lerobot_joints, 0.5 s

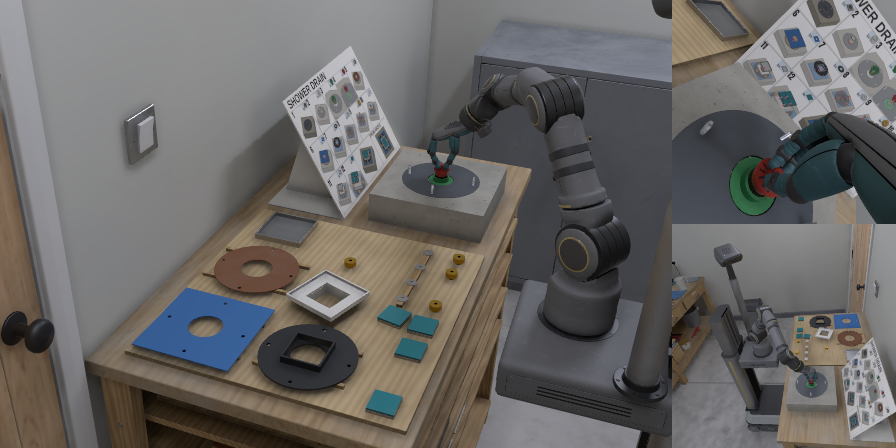R joints 32 26 -29 91 54 55 -83, 414 -343 110, 0 0 -100, 100 -2 0, 4, tips 13 33 104, 18 49 105, 4 50 105. Torso joints 507. Base. Camera 64 1361 947, 29 -81 -50, -94 -35 2
{"j1.pos": 32.3, "j2.pos": 25.9, "j3.pos": -28.8, "j4.pos": 90.9, "j5.pos": 54.1, "j6.pos": 55.4, "j7.pos": -83.1, "grip.pos": 5, "thumb_x.pos": 13.4, "thumb_y.pos": 32.6, "thumb_z.pos": 104.3, "index_x.pos": 18.1, "index_y.pos": 49.1, "index_z.pos": 104.7, "middle_x.pos": 3.6, "middle_y.pos": 49.7, "middle_z.pos": 104.9, "t1.pos": 507.4, "forward.pos": 0.0, "left.pos": 0.0, "turn_left.pos": 0.0}

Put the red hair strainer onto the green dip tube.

{"j1.pos": 32.9, "j2.pos": 26.8, "j3.pos": -28.1, "j4.pos": 92.4, "j5.pos": 55.6, "j6.pos": 53.9, "j7.pos": -85.3, "grip.pos": 0, "thumb_x.pos": 13.2, "thumb_y.pos": 38.7, "thumb_z.pos": 102.4, "index_x.pos": 17.7, "index_y.pos": 45.4, "index_z.pos": 103.4, "middle_x.pos": 4.0, "middle_y.pos": 47.3, "middle_z.pos": 104.1, "t1.pos": 507.4, "forward.pos": 0.0, "left.pos": -0.1, "turn_left.pos": 0.0}
